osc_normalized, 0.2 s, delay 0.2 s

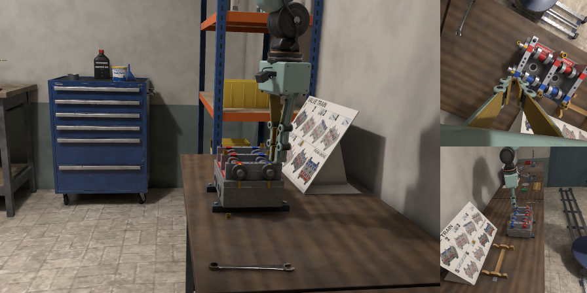R 132 -834 167, 0 0 -100, 95 32 0, 12. Base. Camera -879 -543 427, 96 -13 -23, -12 -99 3

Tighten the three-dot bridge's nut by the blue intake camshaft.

[0.000, 0.000, 0.000, 0.000, 0.000, 0.000, 0.69, 0.000, 0.000, 0.000]
